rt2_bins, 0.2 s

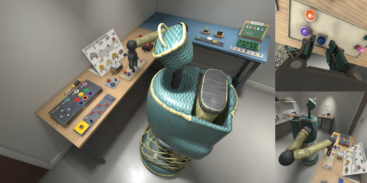R 488 -396 76, 0 1 -100, -15 -99 -1, 43. Base. Camera 28 513 980, 27 -55 -79, -93 -37 -5

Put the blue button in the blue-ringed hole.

0 129 129 128 128 128 128 157 128 128 128
